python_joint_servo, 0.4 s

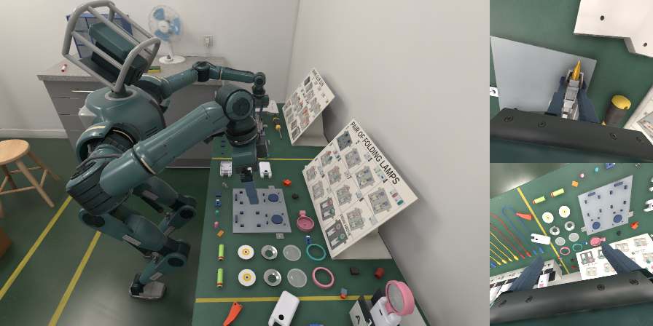R joints 138 61 -109 87 -76 102 -150, 467 -390 287, 25 -2 -97, 9 100 0, 110. L joints 101 52 -109 61 101 -84 -84, 552 445 38, 0 0 -100, 100 -1 0, 25. Torso joints 263. Base. Camera 411 -849 695, 5 79 -61, 100 -3 4
right.servo_j([2.414, 1.065, -1.911, 1.521, -1.322, 1.777, -2.621])
right.gripper.move(0.110)
left.servo_j([1.761, 0.910, -1.898, 1.061, 1.759, -1.473, -1.458])
left.gripper.move(0.025)
torso.move(0.263)
base.move(0.000, 0.000, 0.000)

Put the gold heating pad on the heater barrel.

left.servo_j([1.822, 0.907, -1.875, 1.112, 1.749, -1.549, -1.410])
left.gripper.move(0.022)
